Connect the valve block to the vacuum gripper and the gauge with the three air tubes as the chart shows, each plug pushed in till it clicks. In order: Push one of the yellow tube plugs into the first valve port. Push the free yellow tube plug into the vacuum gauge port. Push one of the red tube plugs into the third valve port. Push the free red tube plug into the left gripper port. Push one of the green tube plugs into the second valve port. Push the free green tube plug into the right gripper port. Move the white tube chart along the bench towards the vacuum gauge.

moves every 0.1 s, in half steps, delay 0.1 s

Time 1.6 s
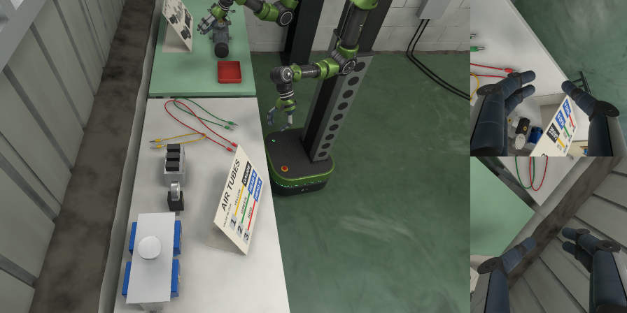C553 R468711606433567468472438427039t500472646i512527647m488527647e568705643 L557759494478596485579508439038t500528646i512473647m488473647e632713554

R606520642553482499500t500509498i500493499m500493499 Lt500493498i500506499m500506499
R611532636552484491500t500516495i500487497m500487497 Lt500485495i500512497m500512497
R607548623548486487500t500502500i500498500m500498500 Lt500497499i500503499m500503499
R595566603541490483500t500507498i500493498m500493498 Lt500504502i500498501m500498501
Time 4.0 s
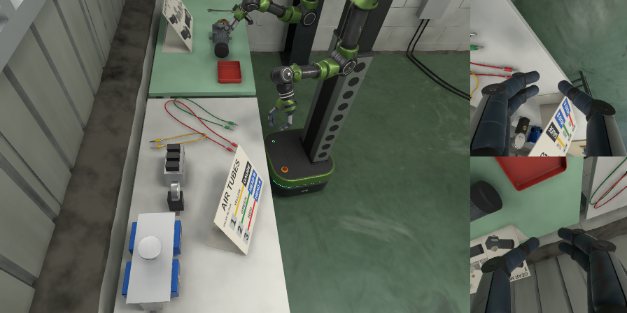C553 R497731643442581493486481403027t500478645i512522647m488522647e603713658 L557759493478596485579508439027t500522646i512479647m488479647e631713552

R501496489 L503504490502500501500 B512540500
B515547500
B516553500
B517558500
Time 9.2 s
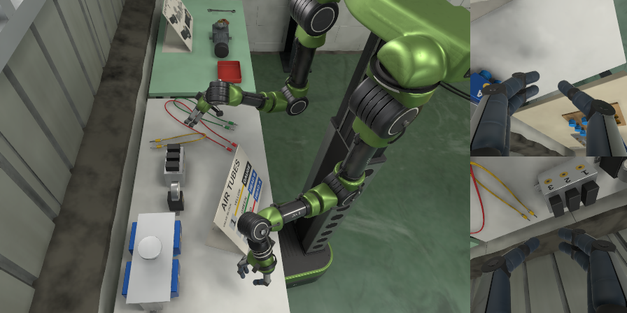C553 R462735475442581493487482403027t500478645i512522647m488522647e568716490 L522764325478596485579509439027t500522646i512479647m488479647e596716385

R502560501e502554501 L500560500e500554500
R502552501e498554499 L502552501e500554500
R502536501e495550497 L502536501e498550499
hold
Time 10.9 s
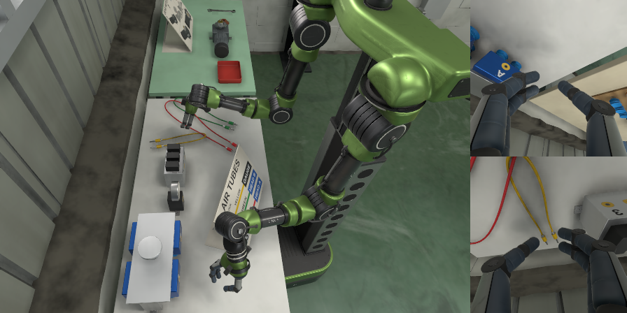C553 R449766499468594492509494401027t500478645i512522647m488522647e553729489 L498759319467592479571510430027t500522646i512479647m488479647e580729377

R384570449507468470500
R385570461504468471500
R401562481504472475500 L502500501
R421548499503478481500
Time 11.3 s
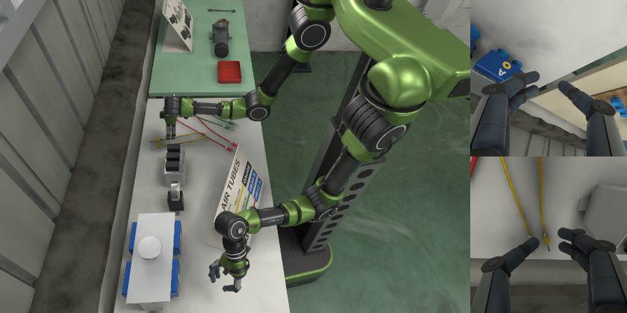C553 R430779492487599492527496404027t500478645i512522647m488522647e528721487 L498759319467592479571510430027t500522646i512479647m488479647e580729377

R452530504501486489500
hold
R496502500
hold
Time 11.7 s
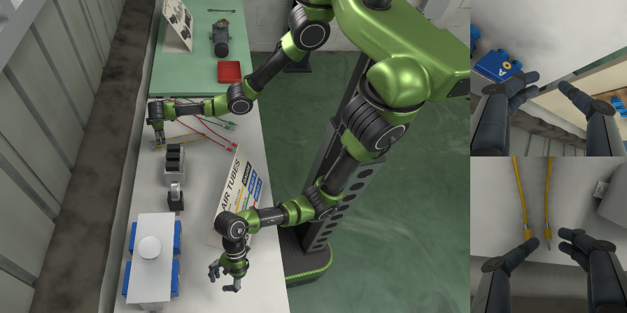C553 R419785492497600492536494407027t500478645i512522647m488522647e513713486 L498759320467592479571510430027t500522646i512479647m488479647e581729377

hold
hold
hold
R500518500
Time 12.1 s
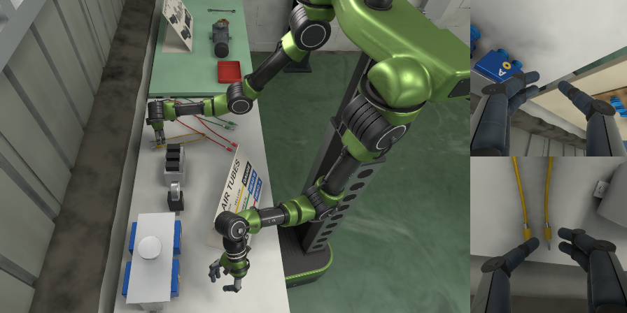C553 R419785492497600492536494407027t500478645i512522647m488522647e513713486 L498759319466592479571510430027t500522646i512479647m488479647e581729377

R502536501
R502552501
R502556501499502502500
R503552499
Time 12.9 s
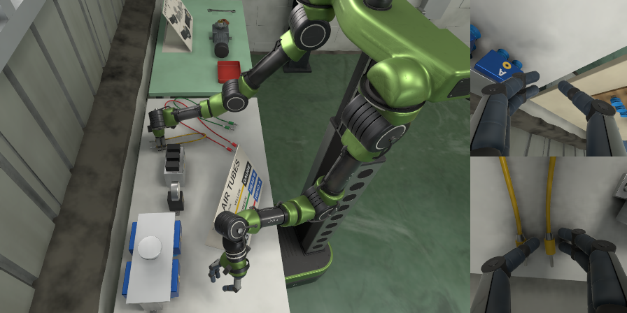C553 R419797492496600492535494407026t500479644i512522647m488522647e508709485 L498759319466592479571510430027t500522646i512479647m488479647e581729377

R505508498
Rt500497502
hold
Rt500502501i500495500m500495500
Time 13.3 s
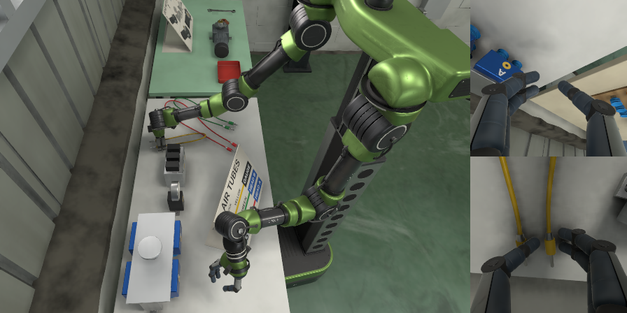C553 R419797492496600493535495407026t500479644i512522647m488522647e507709485 L498759319466592479571510430027t500522646i512479647m488479647e580729377

Rt500503501
Ri500495500m500495500
Rt500504501i500495500m500495500
Rt500504500i500495500m500495500
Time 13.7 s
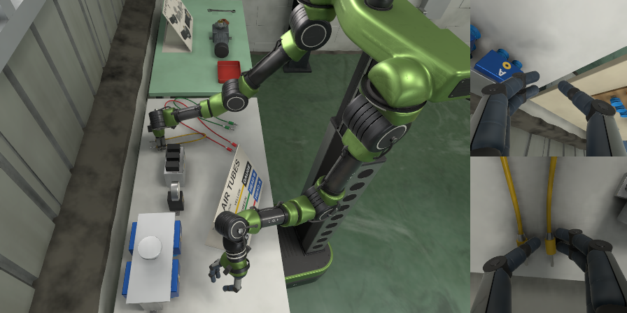C553 R419797492496600493535495407020t500480645i512517647m488517647e507709485 L498759320466592479571510430027t500522646i512479647m488479647e580729377

Rt500504500i500495500m500495500
Rt500505500i500495500m500495500
Ri500495500m500495500
Rt500499501i500495500m500500499
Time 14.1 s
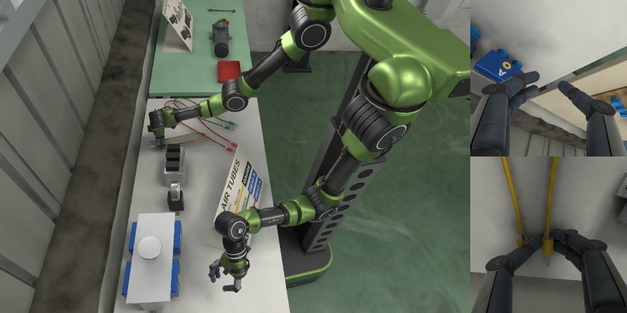C553 R419797492496600493535495407013t500483645i512513647m488513647e507709485 L498759319466592479571510430027t500522646i512479647m488479647e580729377

Rt500505498i500496498m500495498
R505510498t500515493i500489494m500487494
Rt500525488i500483491m500480491
Rt500525487i500480490m500479490
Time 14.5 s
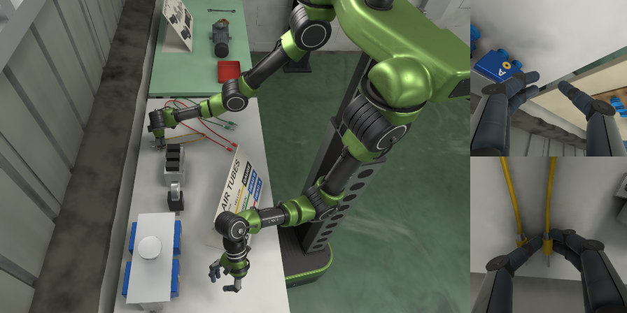C553 R419797492496600493535495407011t500483645i512510647m488512647e507709485 L498759319466592479571510430027t500522646i512479647m488479647e580729377

hold
hold
R518484501
R534458500
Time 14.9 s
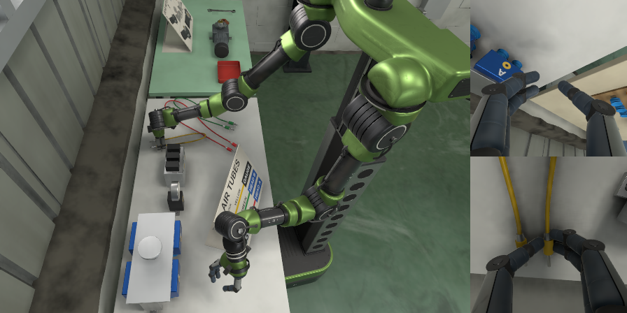C553 R419798492496600492535494407008t500486643i512509646m488511646e507708485 L498759319466592479571510430027t500522646i512479647m488479647e580729377

R561430501498502499500
R590416498496506498500
R618426495493508496500
R635446493494508494500
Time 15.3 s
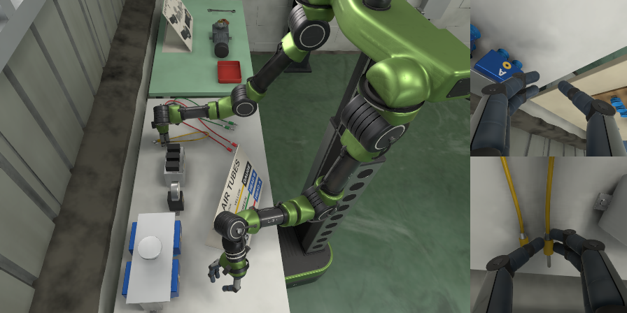C553 R424791492496600492535494406008t500486643i512510646m488512646e520717486 L498759319467592479571510430027t500522646i512479647m488479647e581729377

R643470491494508494500
R645488487494510494500
R645496480494510494500
R642498467495510493500
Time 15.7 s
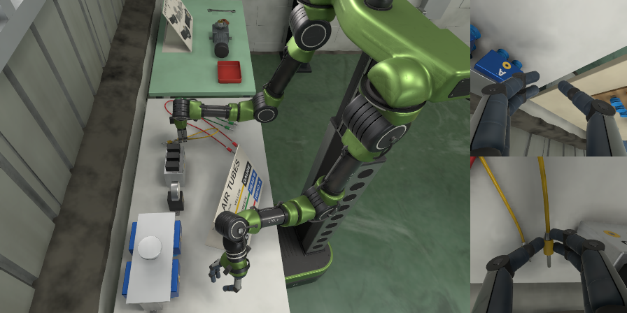C553 R449782490498599488529490405008t500486643i512510646m488512646e542726487 L498759319466592479571510430027t500522646i512479647m488479647e580729377

R631500443495508493500
R612500417494508494500
R585500392494508494500
R563500375494510494500
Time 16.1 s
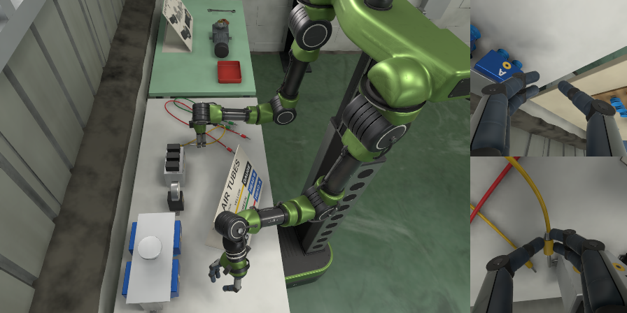C553 R471782482500599486524486404008t500486643i512510646m488512646e560729489 L498759320466592479571510430027t500522646i512479647m488479647e580729377

R543500364495510493500
R529502361495510493500
R500504364494508494500
R474506375494508494500
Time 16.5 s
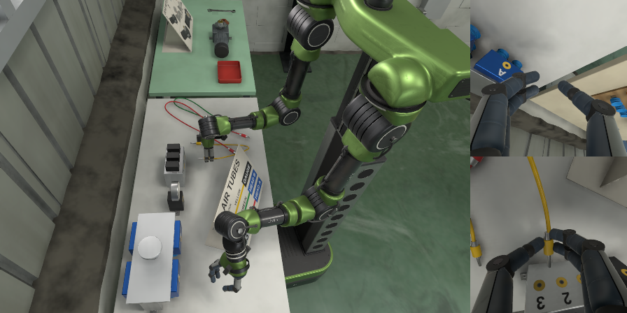C553 R479782463501599484519484403008t500486643i512510646m488512646e561729487 L498759319466592479571510430027t500522646i512479647m488479647e580729377

R450506407494506494500
R442506444
R454504475496504498500
hold
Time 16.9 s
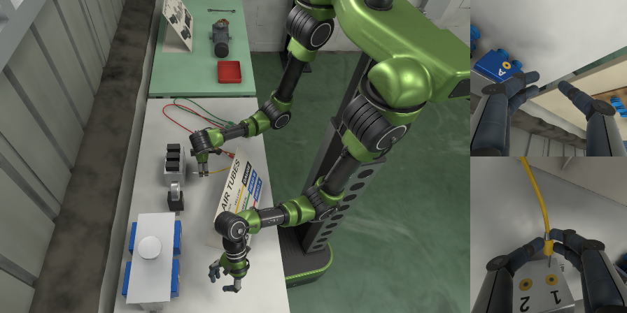C553 R474784443504598481514480403008t500486643i512510646m488512646e549727480 L498759319467592479571510430027t500522646i512479647m488479647e580729377

hold
hold
hold
hold
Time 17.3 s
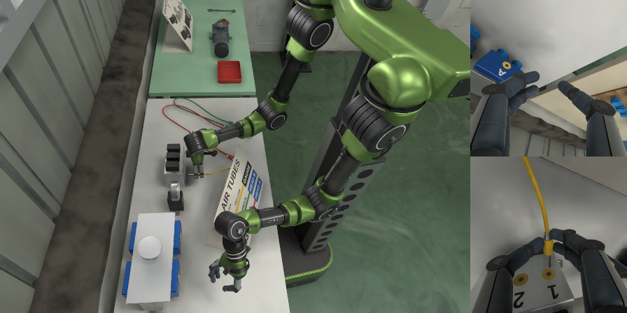C553 R470784442504598480513479403008t500486643i512510646m488512646e546727478 L498759319466592479571510430027t500522646i512479647m488479647e581729377

hold
hold
hold
hold
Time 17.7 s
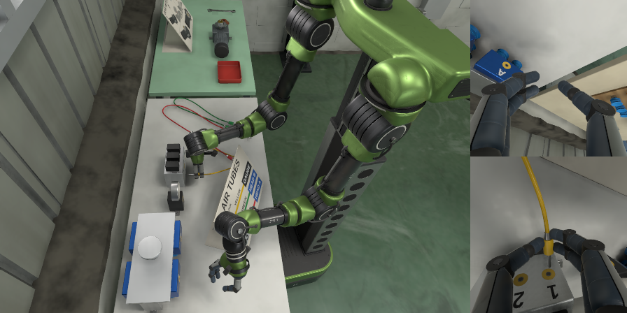C553 R470784442504598480513479403008t500486643i512510646m488512646e546727478 L498759319467592479571510430027t500522646i512479647m488479647e580729377

hold
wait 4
R495498502501500498500
R488498501499502497500
R483498502500502496500
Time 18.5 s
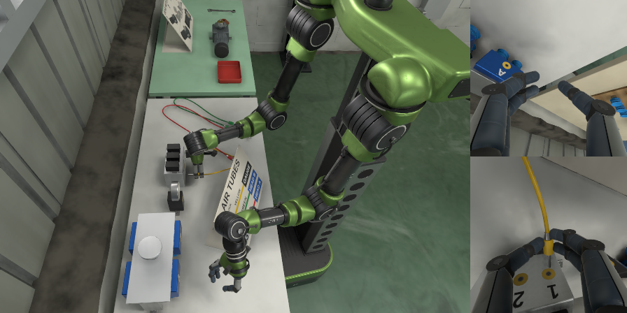C553 R470784442504598480513480403008t500486643i512510646m488512646e546727478 L498759319466592479571510430027t500522646i512479647m488479647e580729377

R483498502500504496500
R481498501
R481498501
R479498500
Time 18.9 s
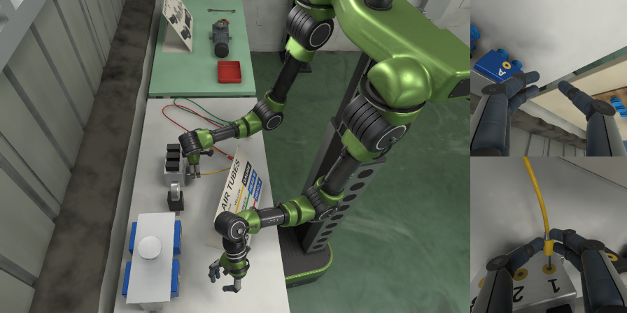C553 R467784442506598480510479403008t500486643i512510646m488512646e542725477 L498759319466592479571510430027t500522646i512479647m488479647e580729377

R475498500500500500500
R470498500
R469498499
R464496499
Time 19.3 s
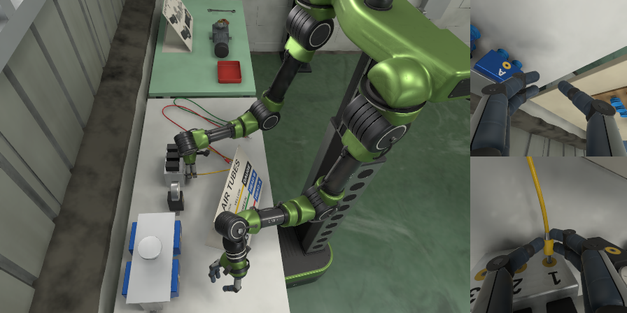C553 R463784442507598480510479403008t500486643i512510646m488512647e538724475 L498759319466592479571510430027t500522646i512479647m488479647e580729377

R464498499
R462496498
R462498498
hold
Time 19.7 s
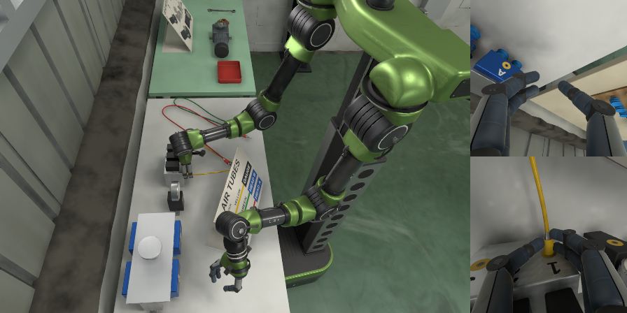C553 R458784441507598480510479403008t500486643i512510646m488512647e534722474 L499759319466592479571510430027t500522646i512479647m488479647e580729377

hold
R488496501
R497498501
R504498502
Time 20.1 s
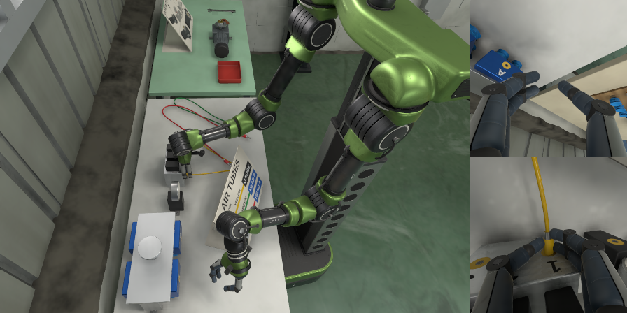C553 R458784441507598480511479403008t500486643i512510646m488512647e533722473 L499759319466592479571510430027t500522646i512479647m488479647e580729377

R506498501
R506498501
hold
hold
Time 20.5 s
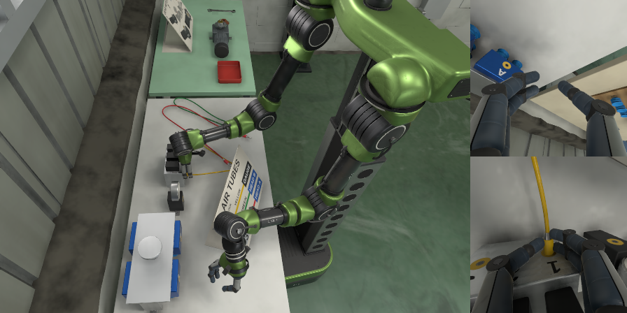C553 R459784441506598480510479403008t500486643i512510646m488512647e535723474 L498759319467592479571510430027t500522646i512479647m488479647e580729377

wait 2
Rt500523489i500481491
Rt500516493i500488494m500486493
Rt500502499i500501498m500499498
Rt500493502i500511501m500509500
Rt500491502i500512501m500510500
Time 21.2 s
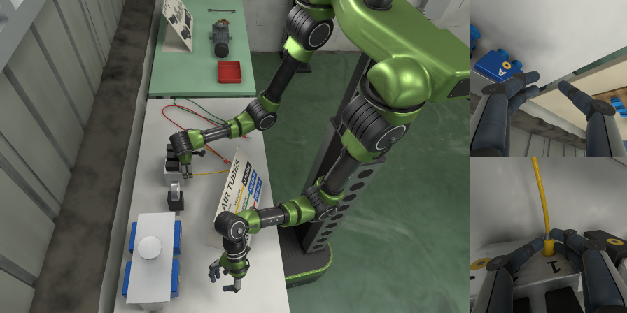C553 R459784441506598480510479403010t500485644i512511646m488513646e535723474 L498759319466592479571510430027t500522646i512479647m488479647e581729377

Rt500491502i500511501m500510500
Rt500495501i500505500m500505500
Rt500499500m500501500
R502498501
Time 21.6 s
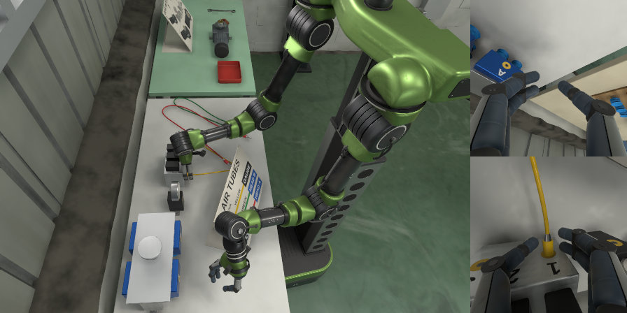C553 R459784441506598480510479403029t500477646i512522646m488523646e535723474 L498759319466592479571510430027t500522646i512479647m488479647e581729377

R508492502
R512488502
R512488502
R508492502
hold
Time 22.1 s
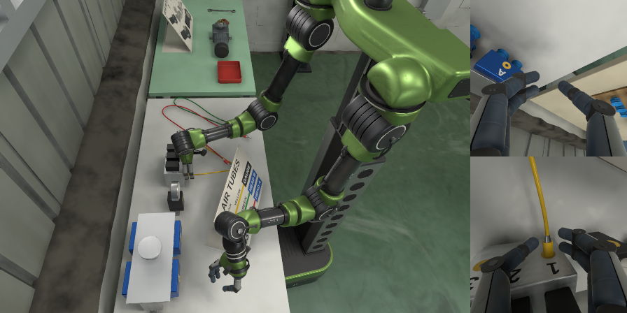C553 R460783441506598480510479403028t500477645i512522646m488522646e536723474 L498759319466592479571510430027t500522646i512479647m488479647e580729377

hold
hold
R502494501 L502494501
R502480501e498482499 L502480501e498482499
R502462501e498464499 L502462501e498464499
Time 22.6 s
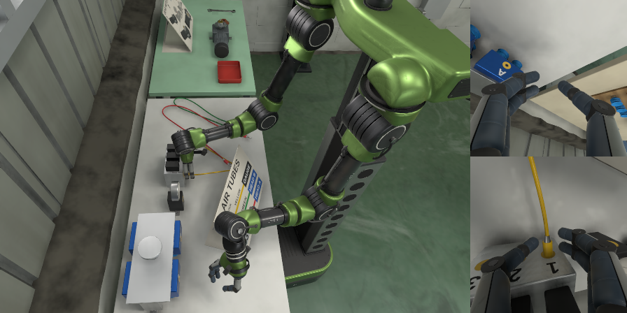C553 R461782441506598480510479403028t500477645i512522646m488522646e536723474 L498759319466592479571510430027t500522646i512479647m488479647e580729377

R502446501e496448498 L502446501e498450499
R502442501e496444498 L504442502e498446499
R502446501e498444499 L504446502e498446499
R502460501e498454499 L502460501e500456500
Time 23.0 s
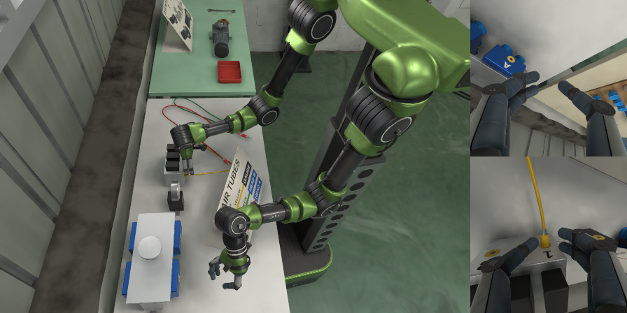C553 R461774441506598480510479403028t500477645i512522646m488522646e536717474 L498750319466592479571510430027t500522646i512479647m488479647e580722377

hold
L502492501
hold
hold
R514502525502508501500 L498486521498504504500
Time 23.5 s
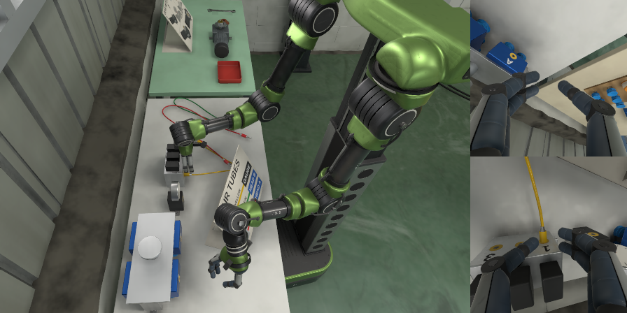C553 R461770441506598480510479403028t500477645i512522646m488522646e536711474 L498747319467592479571510430027t500522646i512479647m488479647e580716377

R527506555504516500500 L492474544495508509500
R544514592507528499500 L488458573491514516500
R557518619510538498500 L483444595489518521500
R566520635512546499500 L480438609487522525500
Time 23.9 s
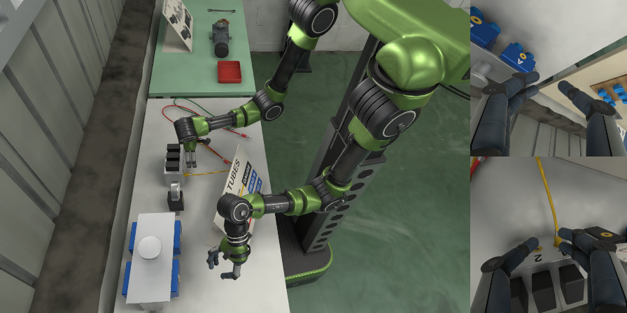C553 R465772451504598482500482402028t500477645i512522646m488522646e541713478 L496742327460589478567512426027t500522646i512479647m488479647e583717379

R564520643512550499500 L479436611484522525500
R541522644512550499500 L482444597486520522500
R508524641512550499500 L486456577491516518500
R454522616512550502500 L491472547494510511500
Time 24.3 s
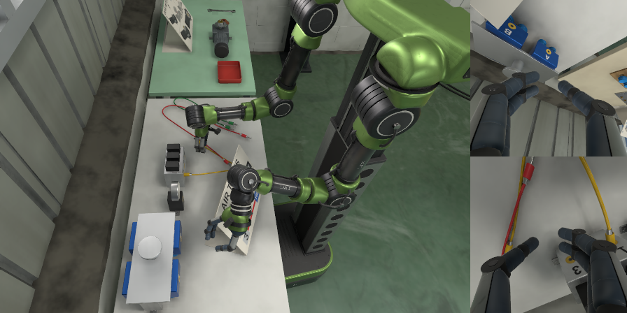C553 R473775475500599487472488405028t500477645i512522646m488522646e552716486 L492732344446581476556513418027t500522646i512479647m488479647e591717382

R407522593512550504500
R381526582512550504500
R382534580510548503500
R412540580509542505500
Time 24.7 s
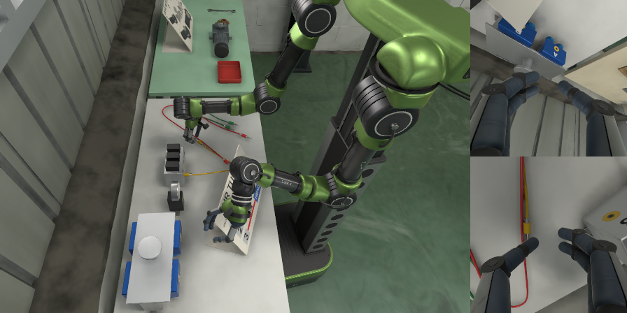C553 R459780492496600494446493416028t500477645i512522646m488522646e540713487 L491729349443579477553513416027t500522646i512479647m488479647e593717382

R447540574506532506500
R478528549504520505500
R493512526
hold
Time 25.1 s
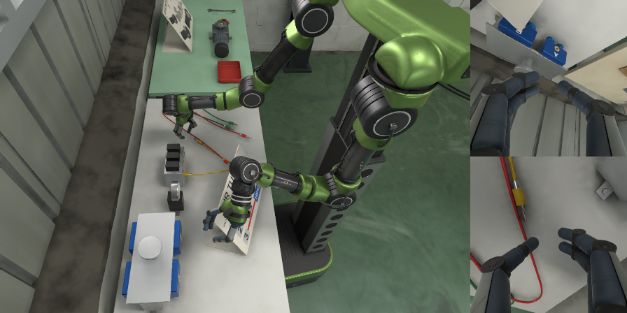C553 R449786502494600498432494427028t500477645i512522646m488522646e525708490 L491729349443579477553513416027t500522646i512479647m488479647e593717382

hold
hold
hold
hold
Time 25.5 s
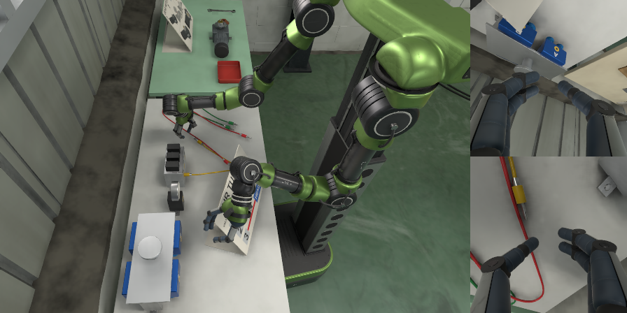C553 R449787503493600499431494428028t500477645i512522646m488522646e524707490 L491729349443579477553513416027t500522646i512479647m488479647e593717382

R505516496
R506534494500498500500
R507550495
R509552500498496499500
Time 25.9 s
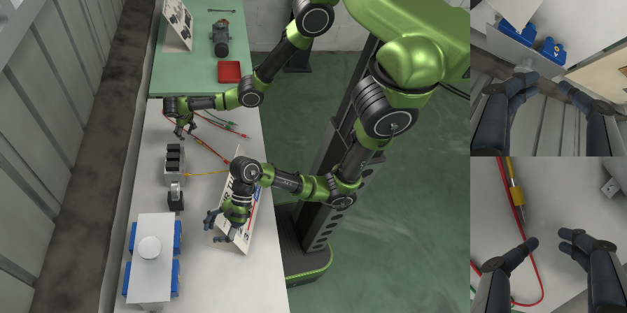C553 R449790503493600499432494427028t500477645i512522646m488522646e523707490 L491729349443579477553513416027t500522646i512479647m488479647e593717382

R521538516
R532522529
R549508526500496500500
R558502511
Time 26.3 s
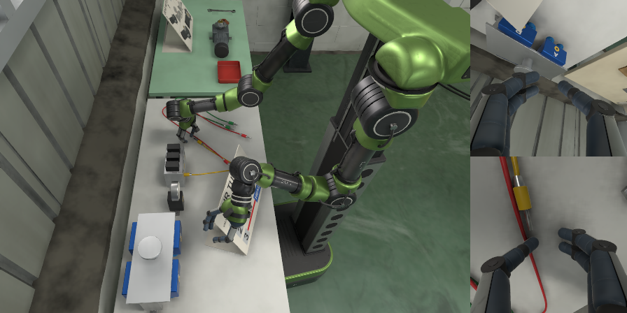C553 R451796505494600498433494426028t500477645i512522646m488522646e523707491 L491729349443579477553513416027t500522646i512479647m488479647e593717382

R559498491500496500500
R555498473498496499500
R552500462
R548502458
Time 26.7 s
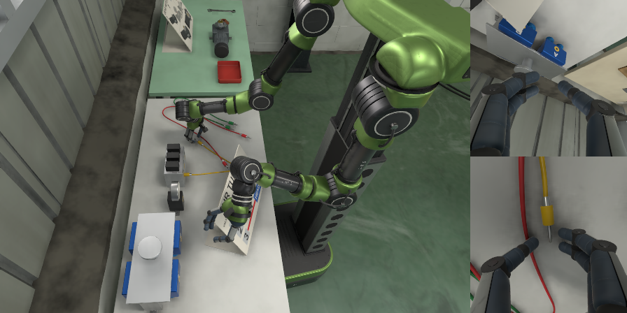C553 R462797504494600497435494425028t500477645i512522646m488522646e534711491 L491729349443579477553513416027t500522646i512479647m488479647e593717382

R542504464
R533506472
R523504483
hold
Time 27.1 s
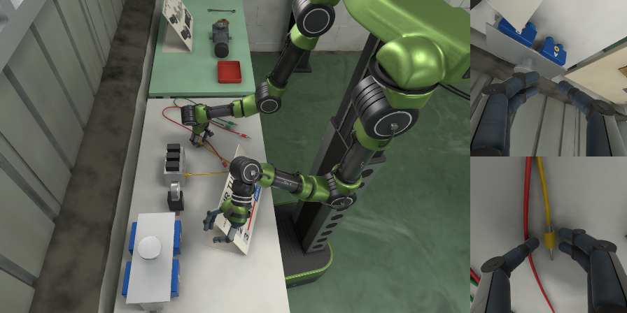C553 R468797498494600497435494424027t500478645i512522646m488522646e542714489 L491729349443579477553513416027t500522646i512479647m488479647e593717382

hold
Rt500499501
hold
hold
Rt500503501i500496500m500496500
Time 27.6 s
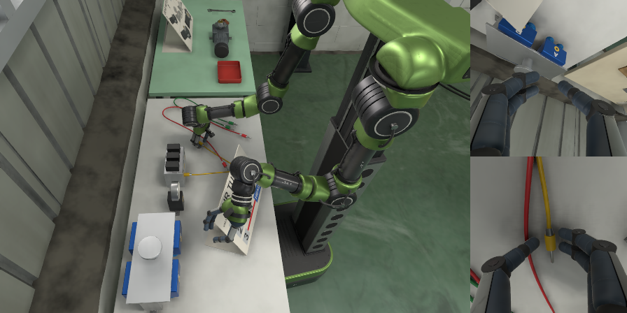C553 R469797497494600497435494424027t500478645i512522646m488522646e543714489 L491729349443579477553513416027t500522646i512479647m488479647e593717382

Rt500504500
Rt500505500i500496500m500496500
Rt500505500i500496500m500496500
Rt500505500i500496500m500496500
Rt500504500i500496500m500496500
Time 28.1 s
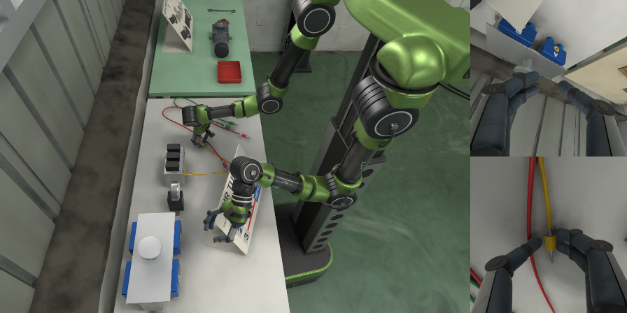C553 R469797497494600497435494424019t500482645i512518646m488518646e543714489 L491729349443579477553513416027t500522646i512479647m488479647e593717382

Rt500505500i500495500m500495500
Rt500499500i500501500m500498500
Rt500510496i500492497m500492497
Rt500520490i500484493m500484493
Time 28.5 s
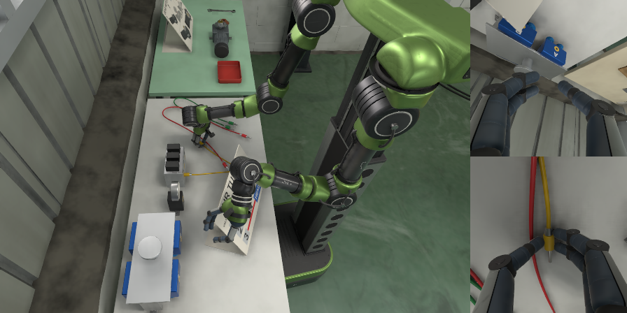C553 R469797497494600497435494424013t500485646i512515647m488515647e543714489 L491729349443579477553513416027t500522646i512479647m488479647e593717382

Rt500527485i500478490m500479490
hold
Rt500524487
Rt500521490i500481492m500481492
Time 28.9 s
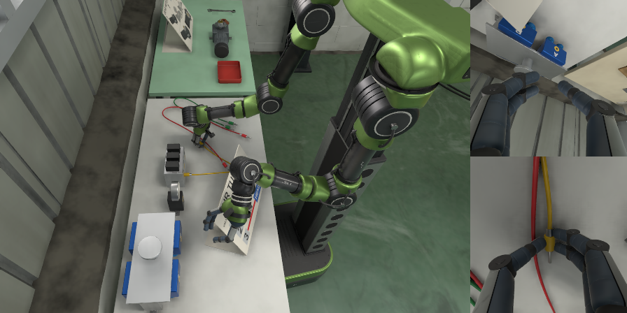C553 R469798497494600497435494424009t500489643i512514646m488514646e543714489 L491729349443579477553513416027t500522646i512479647m488479647e593717382

Rt500516493i500485494m500485494
hold
Rt500519491i500483493m500483493
Rt500517492i500485494m500485494
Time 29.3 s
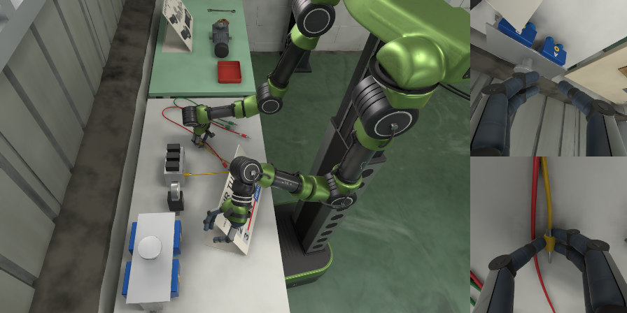C553 R469798497494600497435494424009t500488644i512514646m488514646e543714489 L491729349443579477553513416027t500522646i512479647m488479647e593717382

Rt500507497i500493497m500493497
Rt500495501i500502500m500502500
Rt500491501i500505500m500505500
Rt500491502m500506501
Rt500492502i500504501
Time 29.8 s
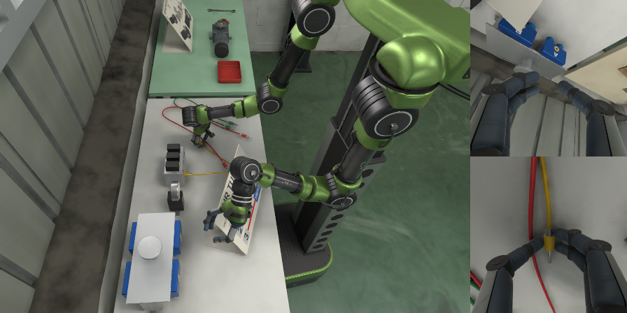C553 R469797497494600497435494424016t500484644i512517646m488517646e543714489 L491729349443579477553513416027t500522646i512479647m488479647e593717382

Rt500493502m500502500
Rt500493502i500501500
R505502498
R513504493t500494502i500499500
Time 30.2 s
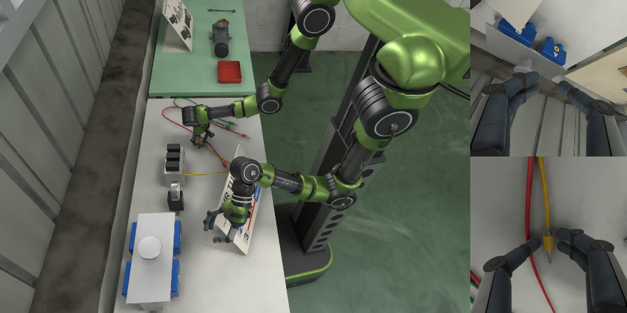C553 R469797497494600497435494424023t500480645i512520647m488520647e543714489 L491729348443579477553513416027t500522646i512479647m488479647e593717382

R515504490
R514504491
hold
hold
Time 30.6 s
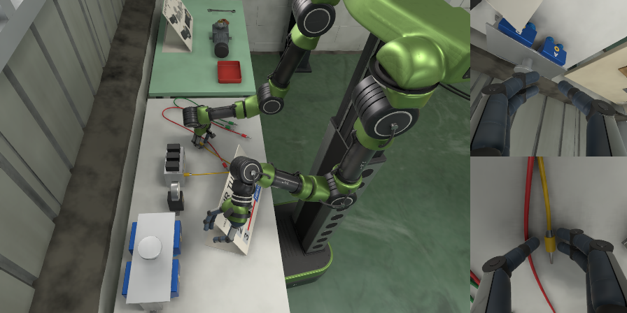C553 R470797496494600497435494424024t500478646i512519647m488520647e544714489 L491729349443579477553513416027t500522646i512479647m488479647e593717382

R505506498
Rt500497501
Rt500502501i500495500m500496500
Rt500505500i500494500m500495500
Rt500505500i500494500
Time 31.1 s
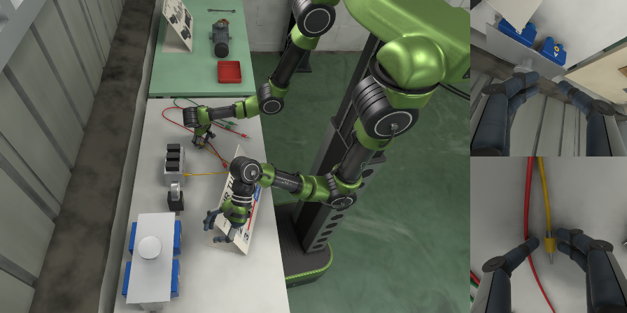C553 R470797496494600497435494424024t500478646i512518647m488519647e544714488 L491729349443579477553513416027t500522646i512479647m488479647e593717382

Rt500506500i500494500m500495500
Rt500505500i500494500m500495500
Rt500505500i500494500m500495500
Rt500501500i500498499m500499500
